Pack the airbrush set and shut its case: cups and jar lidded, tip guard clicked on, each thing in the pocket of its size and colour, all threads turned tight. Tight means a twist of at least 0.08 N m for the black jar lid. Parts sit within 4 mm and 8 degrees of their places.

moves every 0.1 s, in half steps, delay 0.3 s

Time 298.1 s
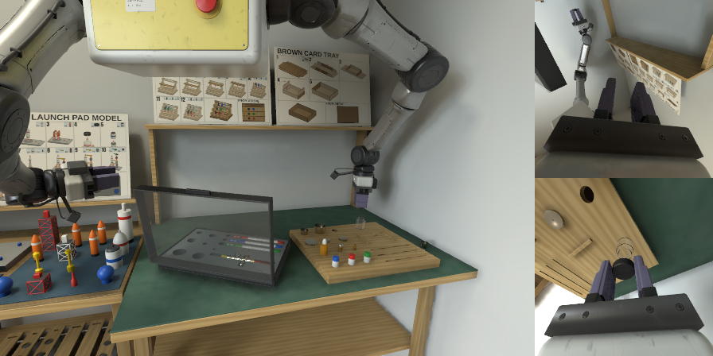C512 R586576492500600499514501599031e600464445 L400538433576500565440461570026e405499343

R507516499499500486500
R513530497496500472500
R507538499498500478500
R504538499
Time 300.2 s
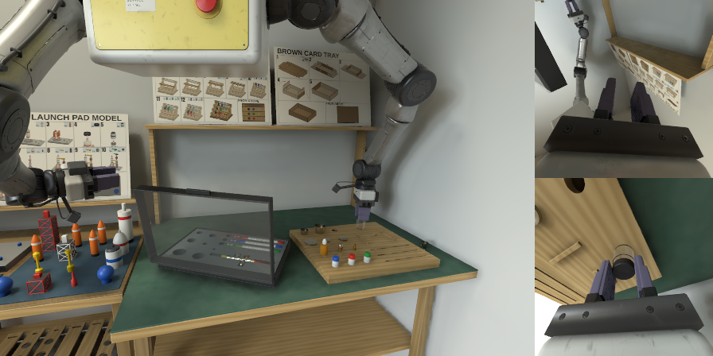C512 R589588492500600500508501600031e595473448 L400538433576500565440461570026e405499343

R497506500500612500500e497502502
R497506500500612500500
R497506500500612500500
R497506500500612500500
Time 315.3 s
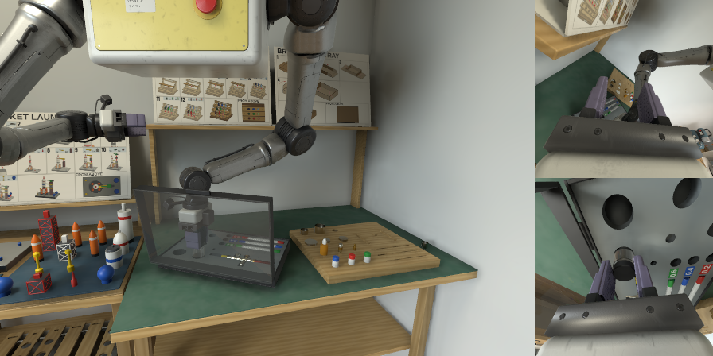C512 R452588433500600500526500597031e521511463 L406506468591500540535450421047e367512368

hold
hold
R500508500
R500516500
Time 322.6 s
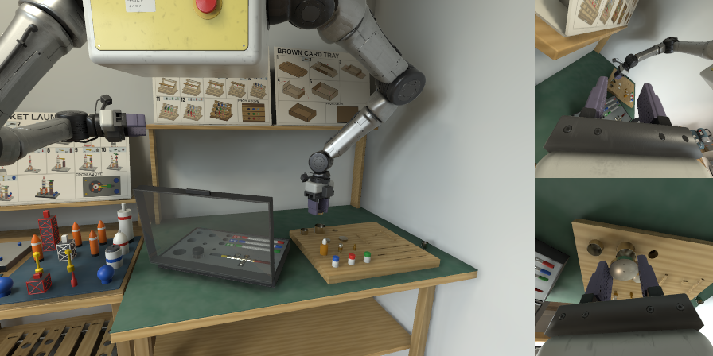C512 R547581484500600500582500558040e591473454 L406506468591500540535450421047e368512368

R507514492489500493500
R512530483480500488500
R507538487485500491500
R503538495
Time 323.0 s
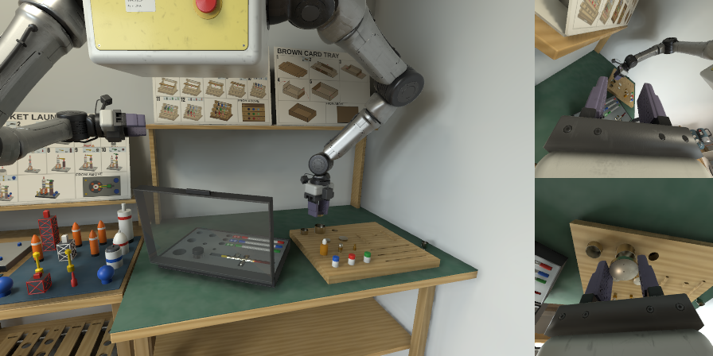C512 R547582483500600500582500558040e591473454 L406506468591500540535450421047e368512368

R502528499
R500514500
R502506499
R502502496
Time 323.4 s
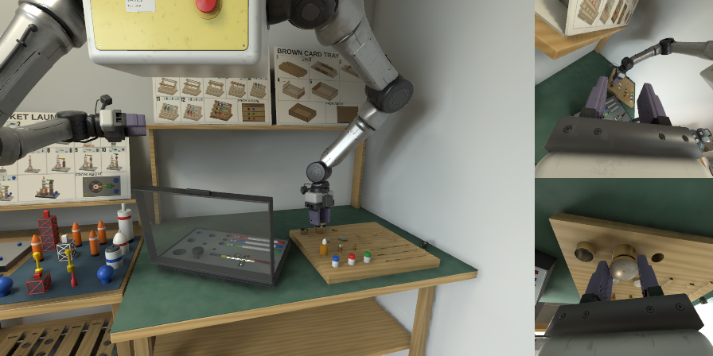C512 R549590481506599491582501558040e586478457 L406506468591500540535450421047e368512368

R502502496507500505500
R502502499512500509500
R502504499512500509500
R498504501511500507500
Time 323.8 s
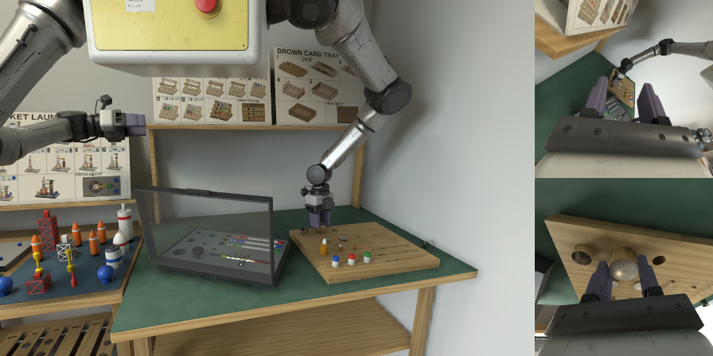C512 R549591481505600492582500558040e586479457 L406506468591500540535450421047e368512368

hold
hold
R501500502
hold
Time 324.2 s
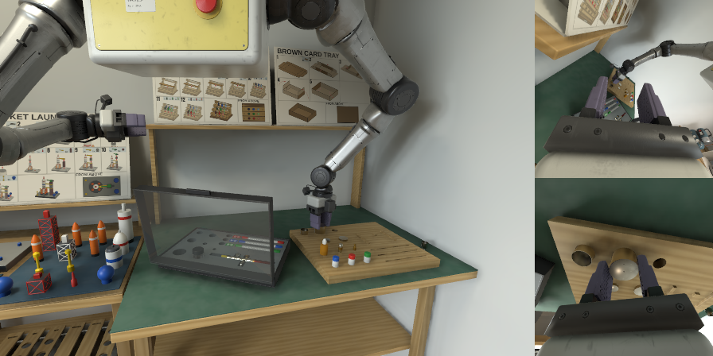C512 R549592481500600500582500558040e588479454 L406506468591500540535450421047e368512368

hold
hold
R500504500
R500508500
R500510500
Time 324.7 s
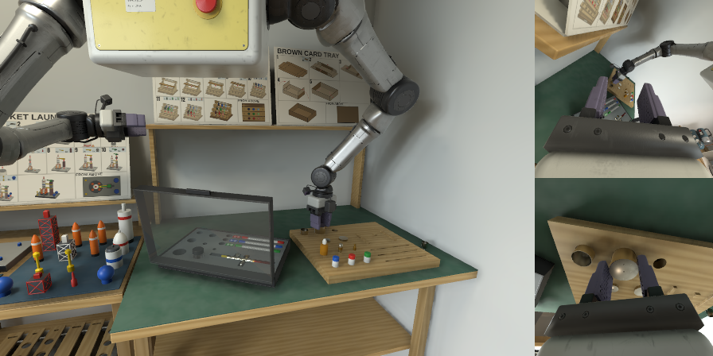C512 R549592481499600500582500558040e588480453 L406506468591500540535450421047e368512368

R499512498
R499510498
hold
hold
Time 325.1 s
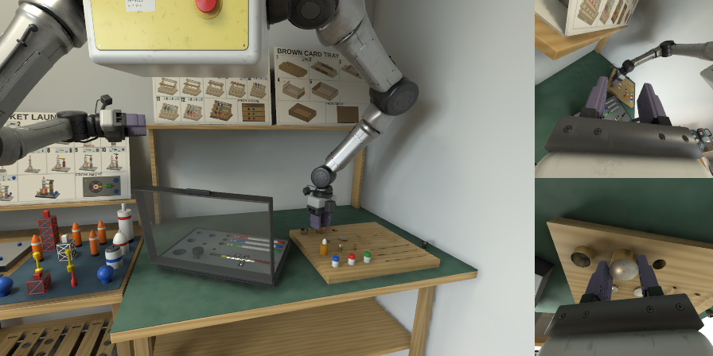C512 R549593481499600500582500558040e588480454 L406506468591500540535450421047e368512368

R500486497e505488503
R498460497
R485422497
R465400494
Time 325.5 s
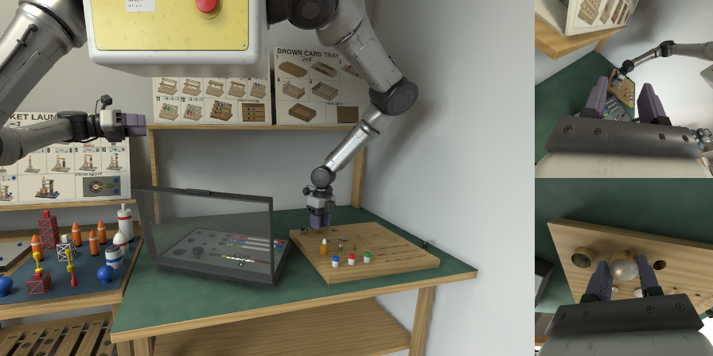C512 R549592481499600500582500558040e588480454 L406506468591500540535450421047e368512368

R428412486500496500500
R394434479500492500500e481494530
R374452466498484501500e460512547
R374460459498476501500e450520552
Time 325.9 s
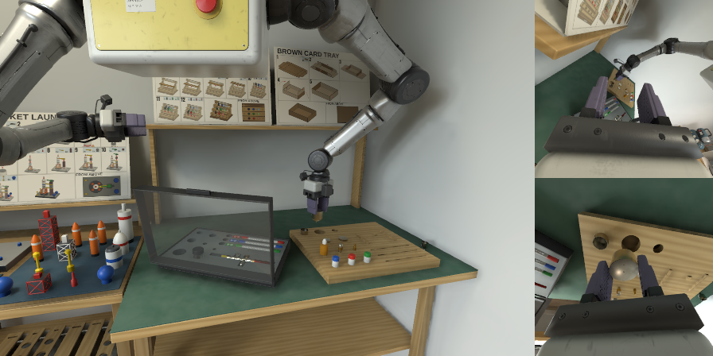C512 R544576480500600501582500558040e593472452 L406506468591500540535450421047e368512368

R379460450500470500500
R386452442500470500500
R393448432500470500500
R396448426500470500500
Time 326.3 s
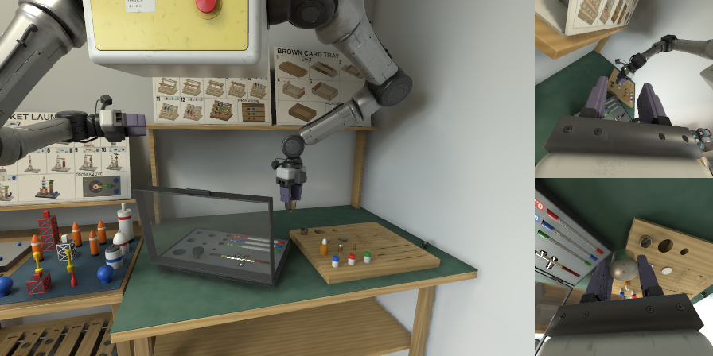C512 R518565472499600500573500569040e587473460 L406506468591500540535450421047e368512368

R392460427498470501500e406534551
R386476432497470500500
R380498442499470498500
R378518448500472500500
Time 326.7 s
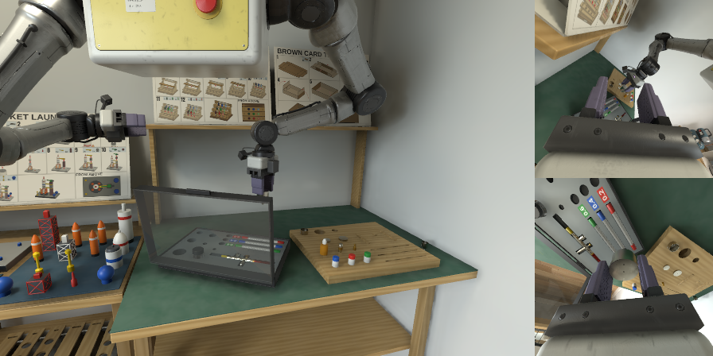C512 R495554458499600501555500583040e573479470 L406506468591500540535450421047e368512368

R377538457500470503500e361552508
R379554466500470503500e364544498
R384564472500470500500e370540487
R392570476500472500500e382536476
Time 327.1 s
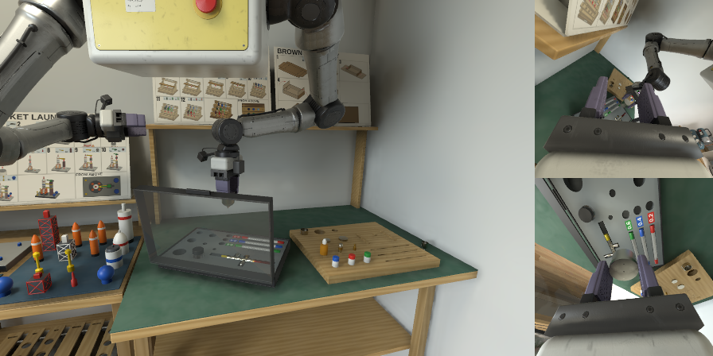C512 R469555445500600500536500593040e545490478 L406506468591500540535450421047e368512368

R413570480500476500500
R435568485501482502500
R463556491501490502500
R485540497
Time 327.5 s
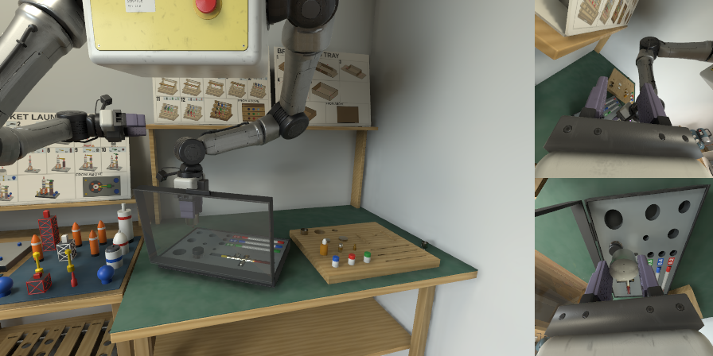C512 R444570439500600500515500599040e517499475 L406506468591500540535450421047e368512368

R498522501
hold
hold
hold
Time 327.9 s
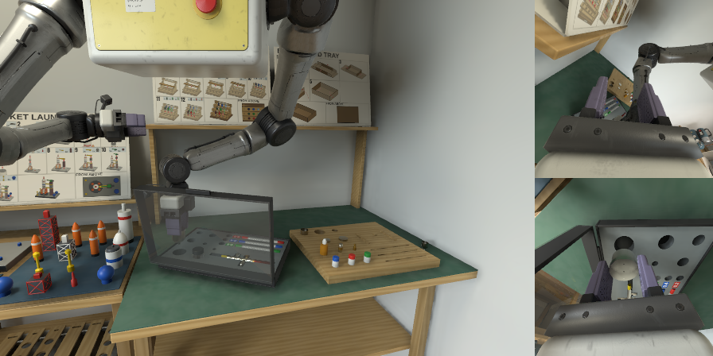C512 R437580438500600500508500600040e507504469 L406506468591500540535450421047e368512368

hold
R498520501500500503500
R498538501499500506500
R502544499e507522477
R500538500e509528470
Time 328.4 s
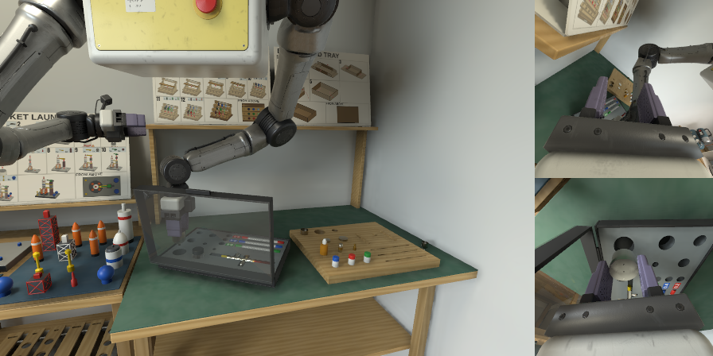C512 R437581438499600500509500600040e507505469 L406506468591500540535450421047e368512368

R500524500e507520477
R502512499e504510489
R501506502
R500506500
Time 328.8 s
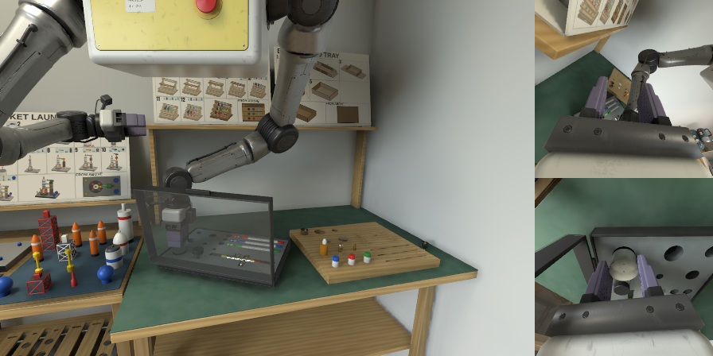C512 R437590438497600500509501600040e508509464 L406506468591500540535450421047e368512368

R500504500
hold
hold
R500500500500500500510
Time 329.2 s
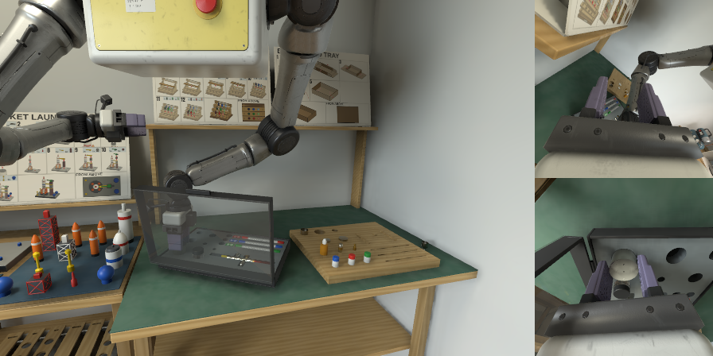C512 R437591438497600500509500600040e509511462 L406506468591500540535450421047e368512368

R500500500500500500508
R500502500
hold
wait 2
R503480500
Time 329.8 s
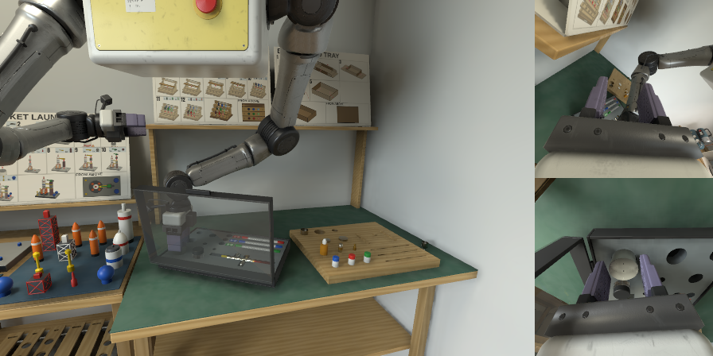C512 R437591438497600500508500600048e509511462 L406506468591500540535450421047e367512368

R511458504500502500495
R542446515500510500500
R579448522499520498500
R608458530499526498500e609472529
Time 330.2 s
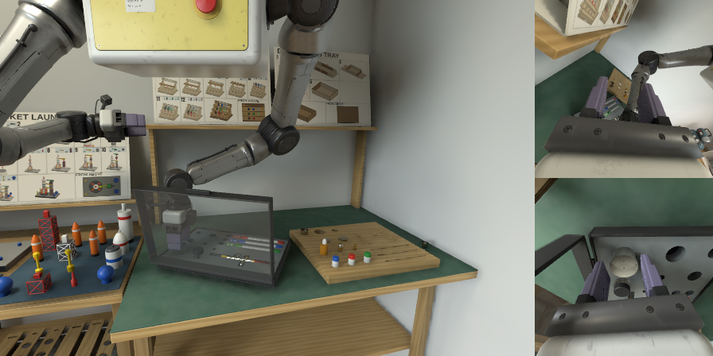C512 R438589438497600500509500600044e509510463 L406506468591500540535450421047e367512368

R619468531499528498500
R626478531499528498500
R628486529499528498500
R629490528499530498500e627460484
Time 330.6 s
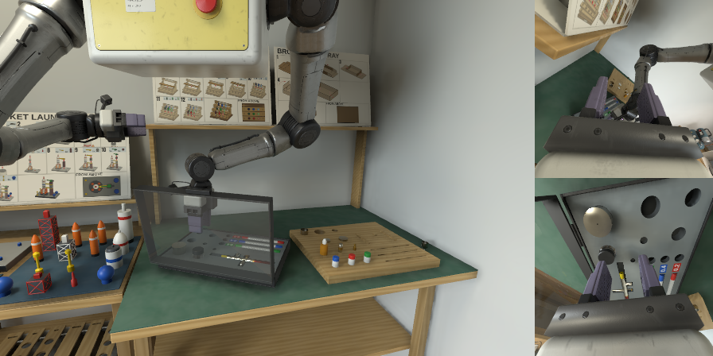C512 R455578443497600500523501597043e525506469 L406506468591500540535450421047e368512368

R626492528499530498500e622454478
R628492527500528497500e618452468
R628494527502528499500e615448458
R627496525500528500500e607444452
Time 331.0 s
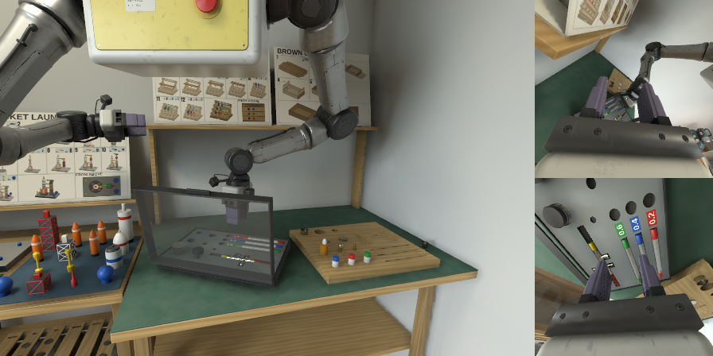C512 R482575449498600500544501590043e553498468 L406506468591500540535450421047e368512368

R627498525499528498500e599442448
R627500525499528498500e589442445
R627500525500528500500e578442444
R627504525500528500500
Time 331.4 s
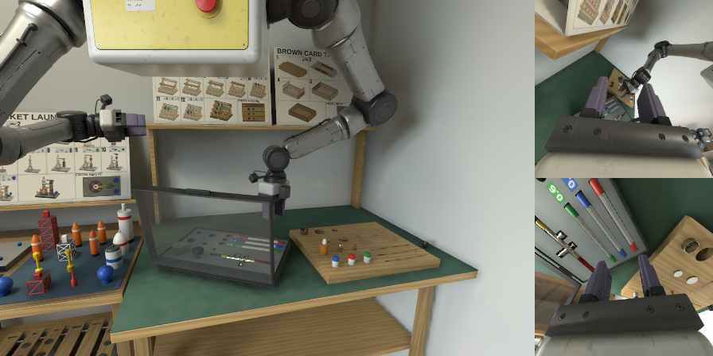C512 R510574455499600500562501579043e578487459 L406506468591500540535450421047e368512368

R627508525500528497500
R624514525500520497500
R618518524500512500500
R603524521e518474481
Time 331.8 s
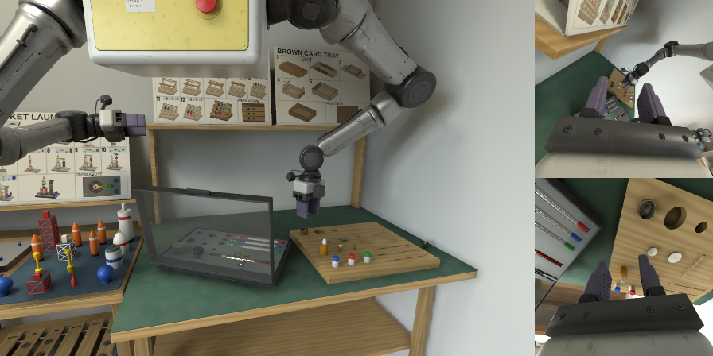C512 R537574461499600500577501564043e595475447 L406506468591500540535450421047e367512368

R581530515e506488495
R550532512e498502504
R525528506
R508516501
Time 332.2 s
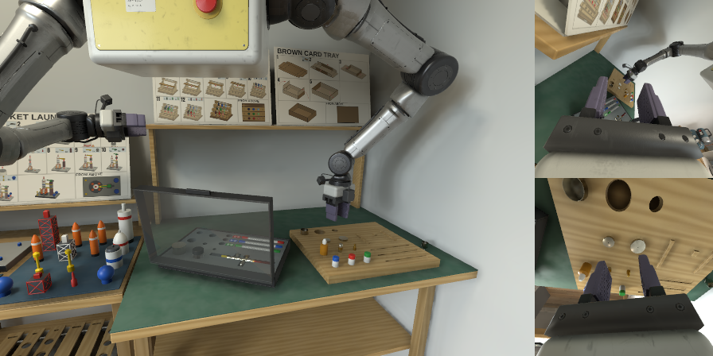C512 R561579465499600500582501558043e602467439 L406506468591500540535450421047e367512368

hold
hold
hold
R500516500
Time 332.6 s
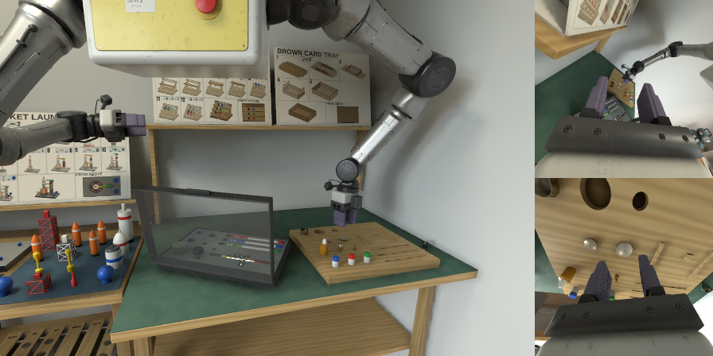C512 R566583466499600500582501558043e601468440 L406506468591500540535450421047e367512368

R500534500
R499550498
R498554501
R500546500
R500530500
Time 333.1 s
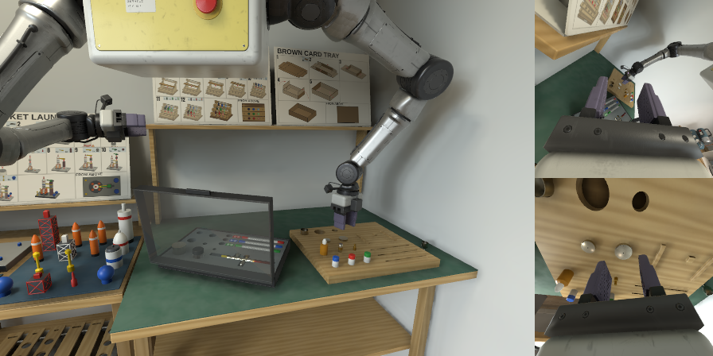C512 R566587466499600500582501558043e600471441 L406506468591500540535450421047e367512368

R500514500
hold
hold
R500500500500500500480
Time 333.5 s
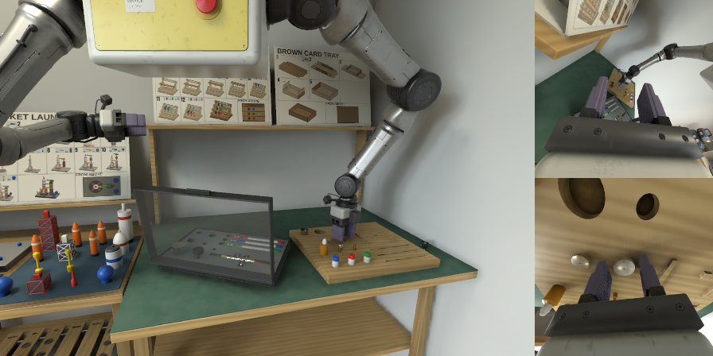C512 R566597466499600500582501558043e596478443 L406506468591500540535450421047e367512368

hold
R500502500
hold
hold
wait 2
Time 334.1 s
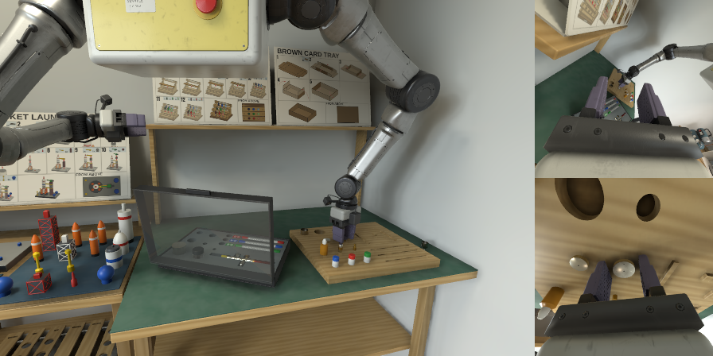C512 R566597466499600500582501558040e595478443 L406506468591500540535450421047e367512368

hold
R500482500500500500492
R497462502
R483440508500498500500e519462498
R461428512500494500500
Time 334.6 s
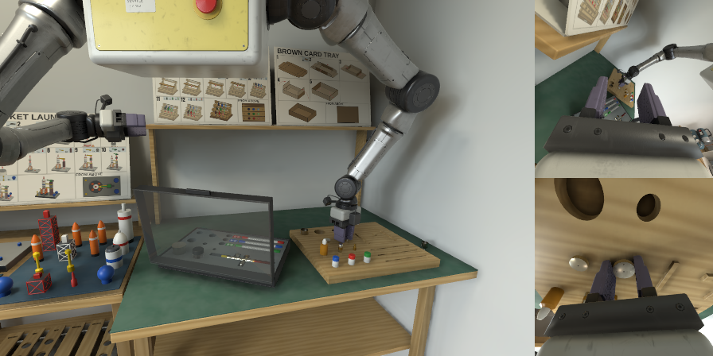C512 R566597466499600500582501558030e595478443 L406506468591500540535450421047e367512368

R435432524500490500500
R412446531500486500500
R399466534500484500500
R401486532498486501500e456518560
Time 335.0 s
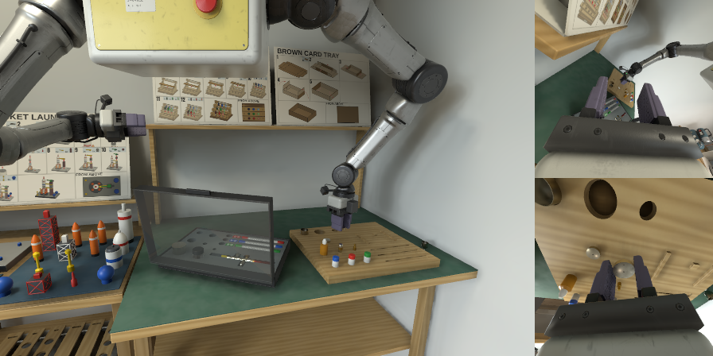C512 R562586468500600500580500559030e599471442 L406506468591500540535450421047e368512368

R420510527498488501500e450526557
R442526523500490500500e455530543
R469532512
R487526506501498502500
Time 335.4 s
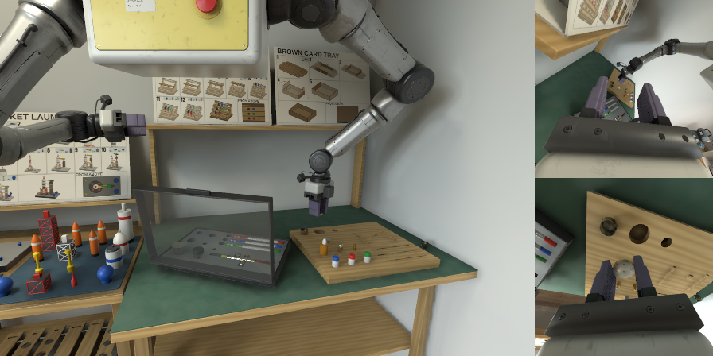C512 R542578474499600500574501567030e594472452 L406506468591500540535450421047e368512368

R498514501
hold
hold
R500500500
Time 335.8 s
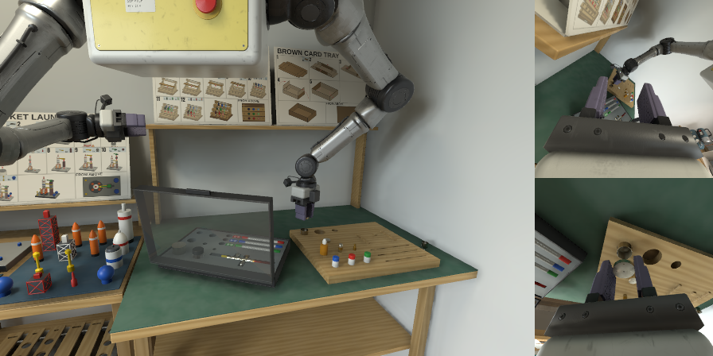C512 R534583478499600500571501571030e586478458 L406506468591500540535450421047e368512368

R500504500498500497500
R502516499487500487500
R502528499478500479500
R500536500485500484500
R500538500
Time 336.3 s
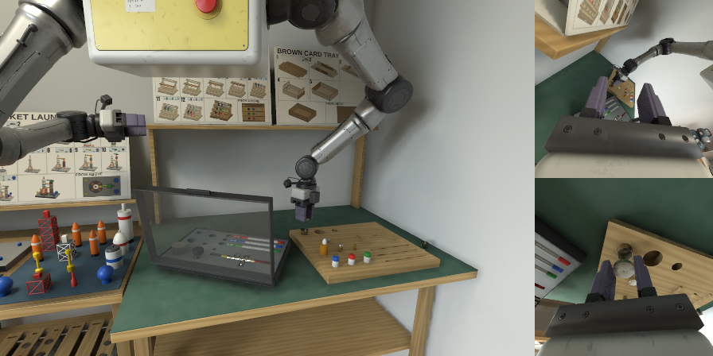C512 R534584478500600499571501571030e586478458 L406506468591500540535450421047e367512368

R502528496
R500516500
R503506500
R505502496501500502500
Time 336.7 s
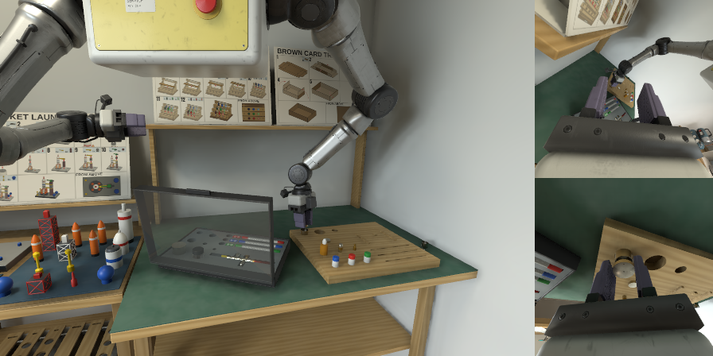C512 R534591477510599489571501571030e578483463 L406506468591500540535450421047e368512368

R503502495506500508500
R500502497514500514500
R500504500514500514500
R500504503511500511500
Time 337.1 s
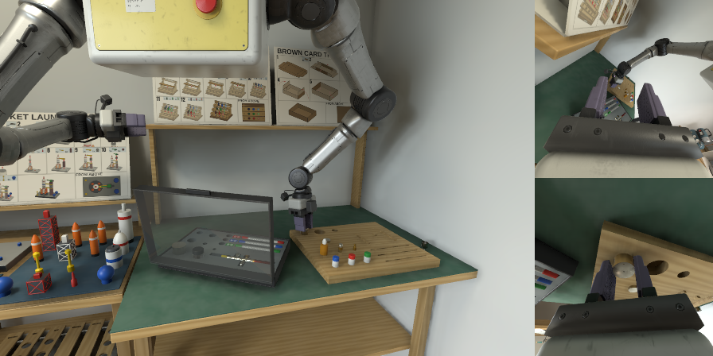C512 R534594477509599490571501571030e578484462 L406506468591500540535450421047e367512368

hold
hold
hold
R500504500
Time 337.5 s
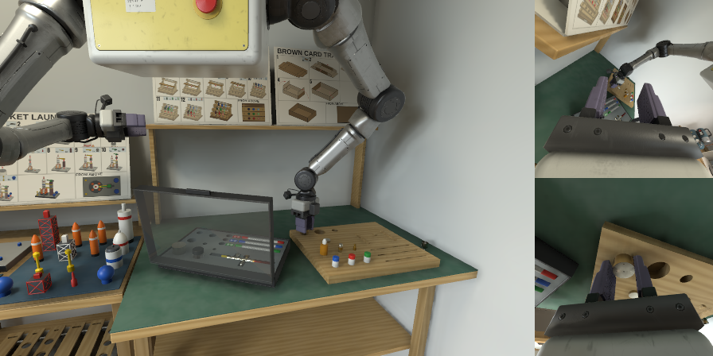C512 R534594477500600499570501571030e582484458 L406506468591500540535450421047e367512368

R500508500
R499510498
R499512498
hold
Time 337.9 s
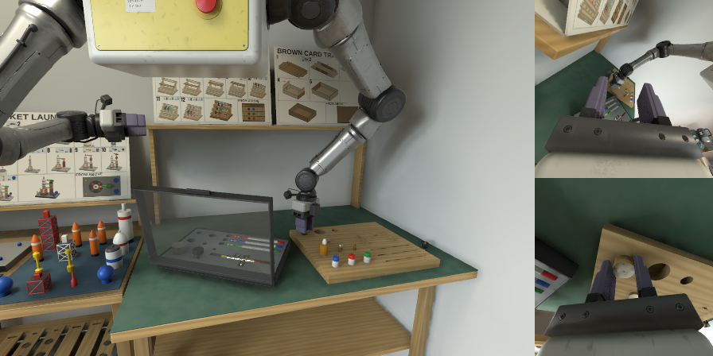C512 R534595477499600499570501571030e582485457 L406506468591500540535450421047e367512368

hold
hold
R500488497e505488503
R499462498e517472502
